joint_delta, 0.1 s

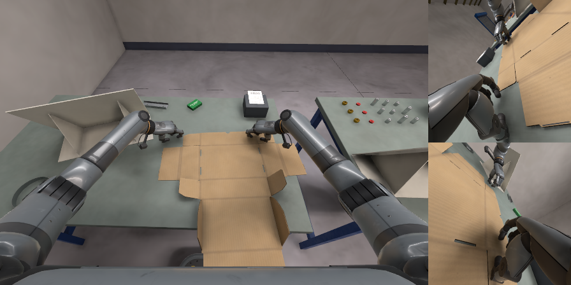R joints 33 33 -27 65 83 -51 -69, 664 -209 6, 22 11 -97, 40 90 19, 20, tips 16 21 106, 26 72 109, 6 44 75, -13 40 67. L joints 34 35 -32 65 87 -48 -69, 664 201 4, 23 -11 -97, -39 90 -20, 20, tips 17 -21 107, 26 -72 109, 6 -44 75, -13 -40 67. Torso joints 692. Base. Head 0 52. Camera 122 0 660, 62 0 -79, 0 -100 0

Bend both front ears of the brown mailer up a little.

R503490495493496506503501t501499502i500500500m500500500r500500500 L501492495499493506508501t501501501i500499500m500500500r500500500 B500500500
